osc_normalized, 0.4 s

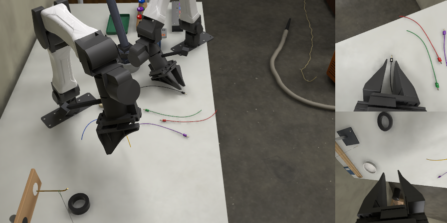R 439 -359 994, 34 -8 -94, -71 63 -31, 34. L 256 54 832, 57 12 -82, 21 -98 0, 20. Camera 974 -610 1701, -54 45 -72, 66 76 -2

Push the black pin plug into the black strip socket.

[0.079, -0.203, 0.031, -0.071, -0.020, 0.130, 0.10, 0.000, 0.000, 0.000, 0.000, 0.000, 0.000, 0.46]
